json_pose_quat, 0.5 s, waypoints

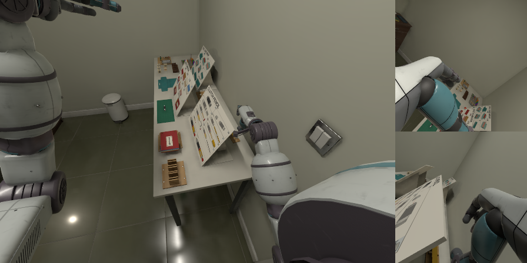R 587 -472 197, 49 -16 -86, 79 -33 51, 38, tips 23 18 143, 22 98 145, 9 55 93. L 717 18 692, 47 -83 -30, -86 -51 4, 119, tips 21 14 152, 30 -130 154, 6 -130 154. Base. Head -22 46. Camera 103 -30 749, 64 -26 -72, -38 -93 0
{"right": {"position": [0.587, -0.472, 0.197], "rotation": [0.212, 0.798, 0.541, 0.162], "gripper": 0.038, "thumb": [0.023, 0.018, 0.143], "index": [0.022, 0.098, 0.145], "middle": [0.009, 0.055, 0.093]}, "left": {"position": [0.717, 0.018, 0.692], "rotation": [0.307, 0.707, -0.390, 0.504], "gripper": 0.119, "thumb": [0.021, 0.014, 0.152], "index": [0.030, -0.130, 0.154], "middle": [0.006, -0.130, 0.154]}, "base": [0.000, 0.000, 0.000], "head": [-0.386, 0.803]}

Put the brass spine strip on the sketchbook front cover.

{"right": {"position": [0.591, -0.501, 0.104], "rotation": [0.216, 0.802, 0.534, 0.160], "gripper": 0.039, "thumb": [0.023, 0.017, 0.143]}, "head": [-0.388, 0.803]}
